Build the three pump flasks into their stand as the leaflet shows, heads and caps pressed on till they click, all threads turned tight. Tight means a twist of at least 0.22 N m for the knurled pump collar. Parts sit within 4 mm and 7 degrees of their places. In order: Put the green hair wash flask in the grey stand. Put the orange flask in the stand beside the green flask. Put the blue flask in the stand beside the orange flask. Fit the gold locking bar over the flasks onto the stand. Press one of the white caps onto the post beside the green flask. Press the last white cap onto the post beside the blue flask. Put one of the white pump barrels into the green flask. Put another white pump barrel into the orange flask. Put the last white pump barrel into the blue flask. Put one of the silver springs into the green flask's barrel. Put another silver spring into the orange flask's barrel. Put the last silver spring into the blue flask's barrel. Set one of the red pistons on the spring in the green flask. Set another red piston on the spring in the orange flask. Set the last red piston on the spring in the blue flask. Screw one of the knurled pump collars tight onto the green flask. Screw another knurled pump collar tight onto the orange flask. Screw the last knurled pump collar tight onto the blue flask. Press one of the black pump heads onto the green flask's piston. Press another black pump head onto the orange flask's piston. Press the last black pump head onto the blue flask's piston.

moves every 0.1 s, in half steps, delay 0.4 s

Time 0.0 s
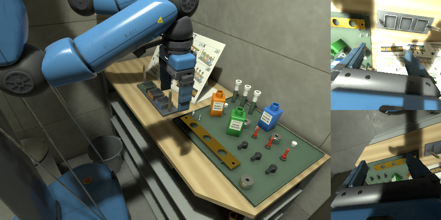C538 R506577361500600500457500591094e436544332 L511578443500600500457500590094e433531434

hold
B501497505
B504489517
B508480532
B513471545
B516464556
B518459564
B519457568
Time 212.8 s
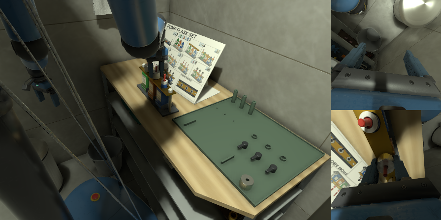C538 R490613459500600500402500482038e484544380 L353656459500600500408500539094e396559403

R501502498498598499500
R499502497500598500500
R499502497500598500500
R501502498498598499500
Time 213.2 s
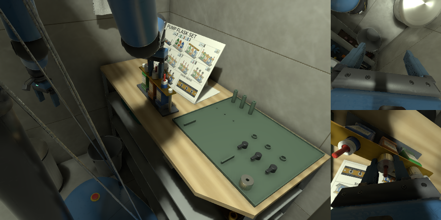C538 R490613459500600500416500554038e484544380 L353656459500600500408500539094e396559403

R501504498497598501500
R499504497500592500500
R499502497500568500500
R501502498499544502500
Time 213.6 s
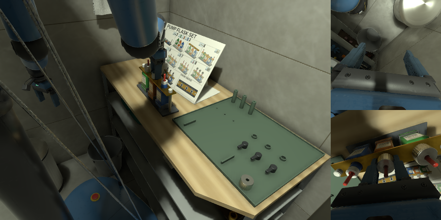C538 R490613459500600500476500597038e484544380 L353656459500600500408500539094e396559403

R501502498497532501500
R499502497498530499500
R499502497500530500500
R501502498500528500500
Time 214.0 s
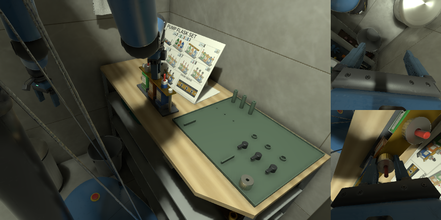C538 R490613459500600501529500596038e484544380 L353656459500600500408500539094e396559403

R501502498500528500500
R499502497497530501500
R499504497497532501500
R499504497500530500500
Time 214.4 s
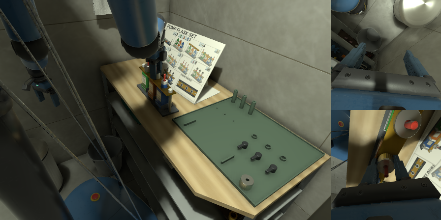C538 R490613459500600501550499587038e484544379 L353656459500600500408500539094e396559403

R501502498500524500500
R501502498500518500500
R498502499500514500500
R498502499500512500500
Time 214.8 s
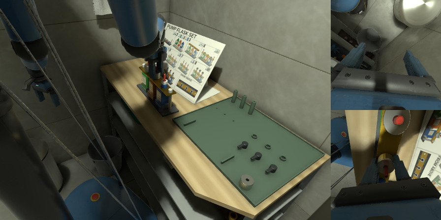C538 R490613459500600500567500574038e484544380 L353656459500600500408500539094e396559403

R500502500500512500500
R501502498500512500500
R501502498500520500500
R500502500500526500500
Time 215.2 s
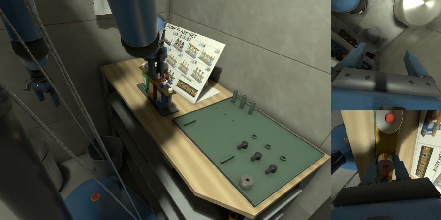C538 R490613459500600500574500567038e484544380 L353656459500600500408500539094e396559403

R500502500500516500500
R500502500500508500500
hold
hold
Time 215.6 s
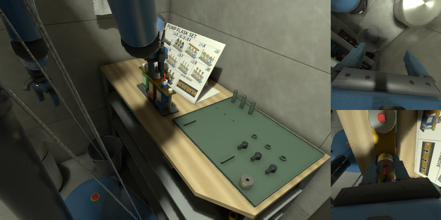C538 R490613459500600500582500557037e484544380 L353656459500600500408500539094e396559403

R500502500500504500512
hold
hold
hold
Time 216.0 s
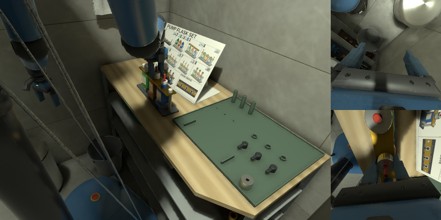C538 R490613459500600500583500555037e484544380 L353656459500600500408500539094e396559403

hold
hold
R500486500
R500462500
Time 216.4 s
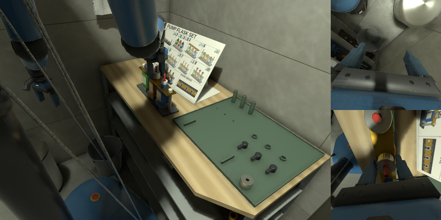C538 R490614458500600500584500554049e484544380 L353656459500600500408500539094e396559403

R498438499500498500504
R500416496
R510418483500490500500
R524440461499474502500
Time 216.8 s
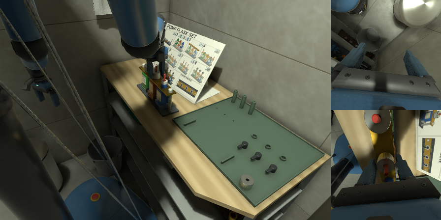C538 R490610459500600500584500554049e484544379 L353656459500600500408500539094e396559403

R540470438497458501500
R553496415498444499500
R561514401500436500500
R563524398500434500500
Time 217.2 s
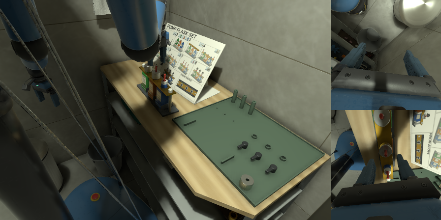C538 R492594455500600501579500562053e485546375 L353656459500600500408500539094e396559403

R563530398498434499500
R562534399498434499500
R561534401498434499500
R561536401498434499500
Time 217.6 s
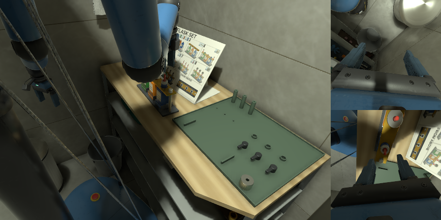C538 R505595434500600501543499590053e488554358 L353656459500600500408500539094e396559403

R561536401498434499500
R561536401498436499500
R561538401499436497500
R561538401499436497500
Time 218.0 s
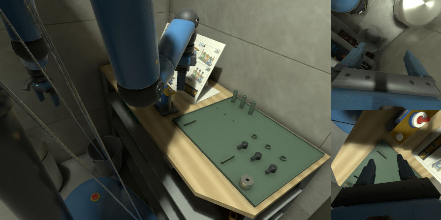C538 R519602413500600501494499600053e486558341 L353656459500600500408500539094e396559403

R561538401498436499500
R561538401498434499500
R561538401498434499500
R561538401498436499500
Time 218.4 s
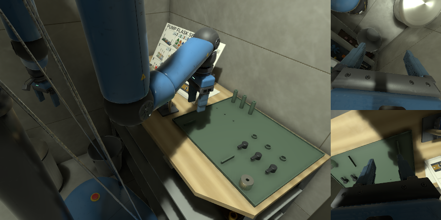C538 R532610391500600501448499585053e481559330 L353656459500600500408500539094e396559403

R562538402499436497500
R562536402499436497500
R560536403498436499500
R559536405498436499500
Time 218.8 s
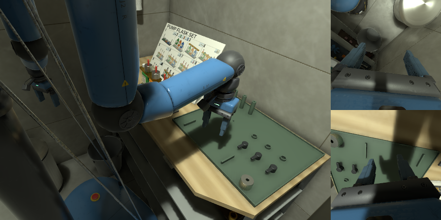C538 R545618369499600501413499550053e478559327 L353656459500600500408500539094e396559403

R552532417499446497500
R538524437498460496500
R524514461497474498500
R510504483
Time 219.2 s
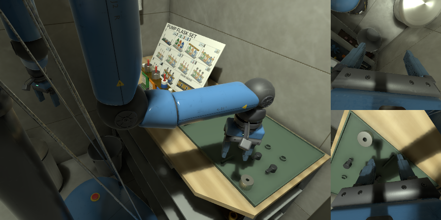C538 R559626348499600501400499503053e482559330 L353656459500600500408500539094e396559403

hold
R500500500
hold
R502510501
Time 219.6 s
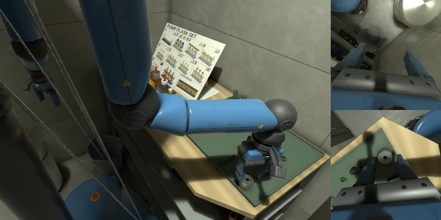C538 R564630339500600500402500482053e486559330 L353656459500600500408500539094e396559403

R501526503
R501538503
R502542501
R500532500
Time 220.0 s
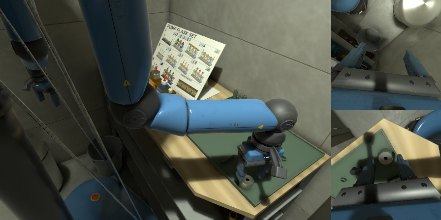C538 R564631339500600500402500483053e486559330 L353656459500600500408500539094e396559403

R500518500
hold
hold
R500500500500500500476
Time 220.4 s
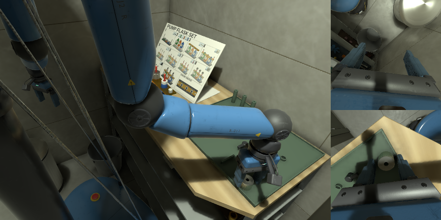C538 R564639339500600500402500483053e488559330 L353656459500600500408500539094e396559403

hold
hold
hold
hold
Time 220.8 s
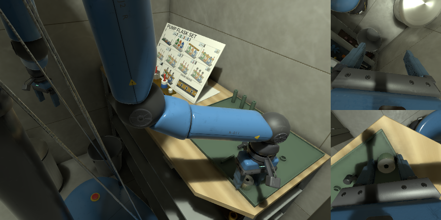C538 R565640339500600500402500483053e488559330 L353656459500600500408500539094e396559403

hold
hold
hold
R497476501500498500500
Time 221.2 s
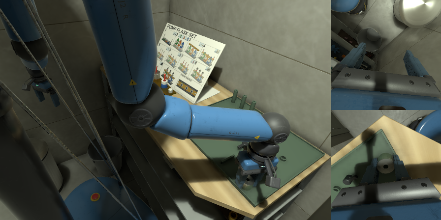C538 R565640339500600500402500483038e489559330 L353656459500600500408500539094e396559403

R492452509500492500500
R479438534500476500500
R461434556500460500500
R450440575502446501500
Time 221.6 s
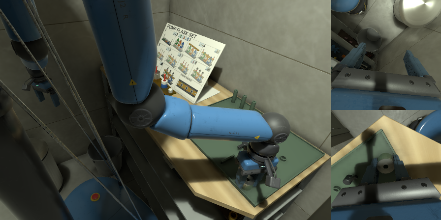C538 R564638339500600500402500482038e488559330 L353656459500600500408500539094e396559403

R443452587502438501500
R440460593501434503500
R437466595501432503500
R437468595502432501500
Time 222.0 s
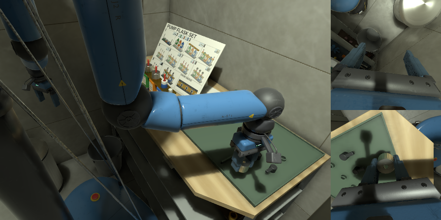C538 R557624351501600500411501455038e480559329 L353656459500600500408500539094e396559403

R439468596502432501500
R439466596502432501500
R439466596502432501500
R439468596501430503500
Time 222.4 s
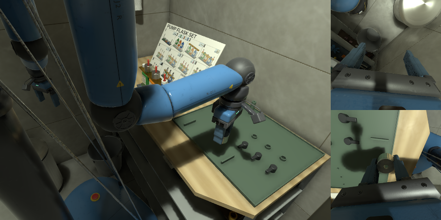C538 R544616371501600500444500417038e477559327 L353656459500600500408500539094e396559403

R437468595499430502500
R437468595502432501500
R439468596502432501500
R439466596499432502500
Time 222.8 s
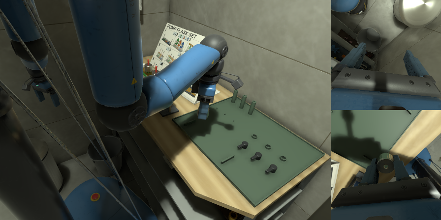C538 R530608392501600500493500400038e481559330 L353656459500600500408500539094e396559403

R439466596499432502500
R439468594502434501500
R441470591502436501500
R450476575501446503500
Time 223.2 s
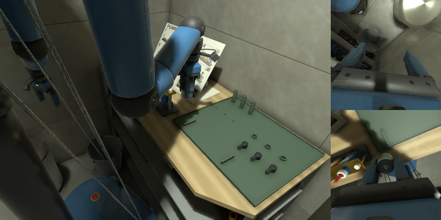C538 R517601413501600499543499410038e486558341 L353656459500600500408500539094e396559403

R463484557501460503500
R471496543502468501500
R476504535500474500500
R486504520500486500500
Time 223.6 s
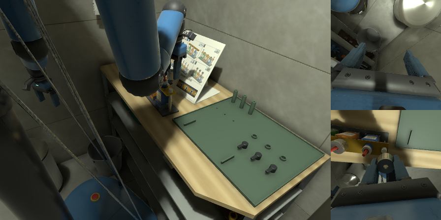C538 R504595432500600500580500439038e487555356 L353656459500600500408500539094e396559403

hold
hold
hold
R503512502
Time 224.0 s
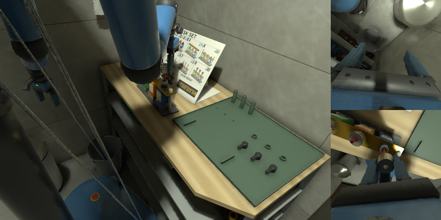C538 R499595440500600500590500455038e486553363 L353656459500600500408500539094e396559403

R505524507
R503530506
R501534503
R501530498
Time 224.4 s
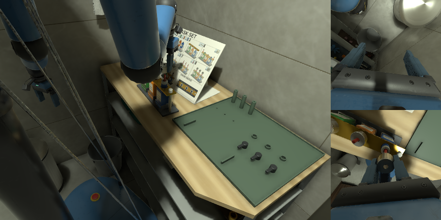C538 R499596440500600500589500455038e486553363 L353656459500600500408500539094e396559403

R501520498
R500514500
R500514500
R500520500
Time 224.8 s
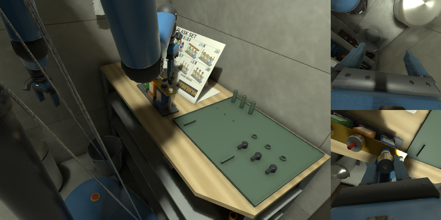C538 R500603441500600500589500455038e487553362 L353656459500600500408500539094e396559403

R500526500
R500526500
R500522500
R498514499
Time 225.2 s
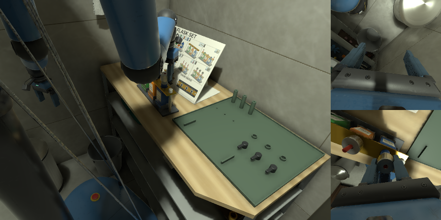C538 R500607441500600500589500455038e487553362 L353656459500600500408500539094e396559403

hold
R501514498
hold
hold
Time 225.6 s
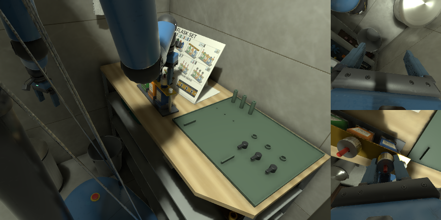C538 R500610441499600500589501455038e487553362 L353656459500600500408500539094e396559403

R501494498
R501474498
R499452502
R499442502
